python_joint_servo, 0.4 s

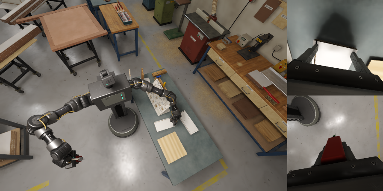R joints 144 40 -144 96 -73 37 -129, 503 -423 495, -1 1 -100, 99 -15 -1, 42. L joints 68 55 -116 59 -45 9 5, 462 588 28, 0 0 -100, 99 -10 0, 98. Torso joints 867. Base. Camera 700 17 1575, -42 22 -88, 40 92 4
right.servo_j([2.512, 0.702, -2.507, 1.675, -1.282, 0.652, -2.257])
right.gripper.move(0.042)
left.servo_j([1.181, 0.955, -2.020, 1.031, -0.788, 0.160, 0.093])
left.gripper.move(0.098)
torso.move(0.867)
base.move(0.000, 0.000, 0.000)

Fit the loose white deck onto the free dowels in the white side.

right.servo_j([2.510, 0.693, -2.505, 1.668, -1.285, 0.659, -2.257])
right.gripper.move(0.032)
left.servo_j([1.178, 0.959, -2.011, 1.219, -0.777, 0.034, 0.080])
